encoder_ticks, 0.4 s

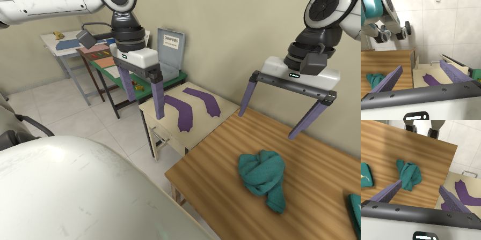R joints 107 -3 -91 57 105 -98 61, 506 45 275, 0 0 -100, 0 100 0, 128. L joints -2 112 21 122 119 -94 38, 319 357 292, 0 0 -100, 0 100 0, 128. Torso joints 336. Base. Head 40 44. Camera 133 53 549, 55 47 -69, 65 -76 0
3261,2014,1017,2698,3242,938,2743,128,2030,3323,2289,3440,3402,983,2478,128,336,0,0,2048,2507,2544

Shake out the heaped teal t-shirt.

3261,2012,1016,2697,3242,937,2744,128,2036,3318,2287,3442,3399,980,2478,128,336,0,0,1991,2507,2544
